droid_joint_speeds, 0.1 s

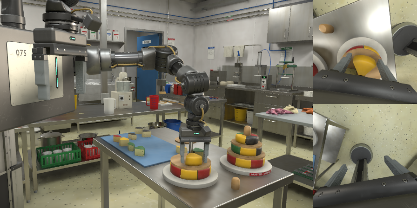R joints 133 30 -92 136 -74 39 -159, 347 -172 382, 0 0 -100, 0 -100 0, 110. L joints 96 31 -117 88 -66 6 -103, 565 282 92, 0 0 -100, -94 -35 0, 75. Torso joints 800. Base. Camera 680 -618 439, -28 95 -15, 96 29 2

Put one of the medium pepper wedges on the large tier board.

[0.01, 0.00, 0.01, 0.01, 0.00, 0.00, 0.01, 0.00, 0.18, 0.14, 0.09, 0.20, -0.10, 0.07, 0.13, 0.32, 0.000, 0.000, 0.000, 0.00]
